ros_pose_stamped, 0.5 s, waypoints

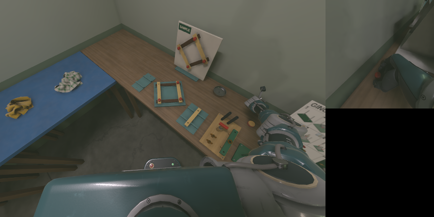R 473 -729 15, 51 -30 -81, -50 -87 1, 21, tips 15 22 124, 15 72 126, 6 43 74, -10 40 66, -22 39 59. Base. Head -4 62. Camera 117 -10 728, 47 -3 -88, -6 -100 0
pose: {position: {x: 0.4728, y: -0.7294, z: 0.0145}, orientation: {x: 0.920, y: -0.244, z: 0.297, w: 0.082}}
gripper: {position: 0.0211}
thumb: {thumb_x: 0.0154, thumb_y: 0.0218, thumb_z: 0.1241}
index: {index_x: 0.0148, index_y: 0.0723, index_z: 0.1257}
middle: {middle_x: 0.0063, middle_y: 0.0435, middle_z: 0.0742}
ring: {ring_x: -0.0100, ring_y: 0.0405, ring_z: 0.0660}
little: {little_x: -0.0216, little_y: 0.0393, little_z: 0.0593}
base: {forward: 0.0000, left: 0.0000, turn_left: 0.000}
head: {pan: -0.062, tilt: 1.082}

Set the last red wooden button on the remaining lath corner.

pose: {position: {x: 0.4725, y: -0.7296, z: 0.0132}, orientation: {x: 0.920, y: -0.244, z: 0.296, w: 0.083}}
gripper: {position: 0.0148}
thumb: {thumb_x: 0.0146, thumb_y: 0.0254, thumb_z: 0.1242}
index: {index_x: 0.0149, index_y: 0.0661, index_z: 0.1256}
middle: {middle_x: 0.0062, middle_y: 0.0435, middle_z: 0.0742}
ring: {ring_x: -0.0102, ring_y: 0.0404, ring_z: 0.0654}
little: {little_x: -0.0212, little_y: 0.0393, little_z: 0.0586}
base: {forward: -0.0001, left: 0.0000, turn_left: 0.000}
